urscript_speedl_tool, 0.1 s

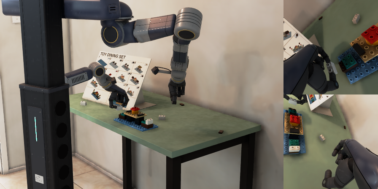R 136 525 1919, 0 100 0, -3 0 100, 25, tips 16 19 107, 17 74 108, 6 43 74, -10 40 66, -21 39 59. L -119 603 2117, 0 100 0, -79 0 -61, 16, tips 17 -25 107, 18 -67 108, 7 -45 63, -10 -43 56, -22 -42 51. Base. Camera 1413, 0 24 97, 100 1 0

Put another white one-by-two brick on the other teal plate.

speedl(in_tool([0.000, 0.000, 0.000, 0.00, 0.00, 0.00]), a=5) # right
rq_move(189) # right
set_thumb([0.000, 0.000, 0.000]) # right
set_index([0.000, 0.000, 0.000]) # right
set_middle([0.000, 0.000, 0.000]) # right
set_ring([0.000, 0.000, 0.000]) # right
set_little([0.000, 0.000, 0.000]) # right
speedl(in_tool([0.051, -0.003, 0.031, 0.02, -0.01, -0.06]), a=5) # left
rq_move(253) # left
set_thumb([0.000, 0.000, 0.000]) # left
set_index([0.000, 0.000, 0.000]) # left
set_middle([0.000, 0.000, 0.000]) # left
set_ring([0.000, 0.000, 0.000]) # left
set_little([0.000, 0.000, 0.000]) # left
set_base([0.000, 0.000, 0.00])
